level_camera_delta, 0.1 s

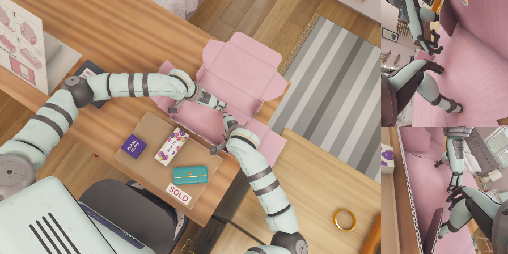R 142 949 232, 0 100 -9, -6 9 99, 31, tips 12 10 91, 13 70 91, 5 36 63. L 88 964 335, 12 96 24, -95 4 31, 81, tips 12 12 101, 18 -89 104, 3 -90 105. Base. Camera 976, 2 97 25, 100 -2 0

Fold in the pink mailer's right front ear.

R481513495490500499501t500499500i500500500m500500500 L498516502501500503493t505495501i504515503m500500500 B500500500
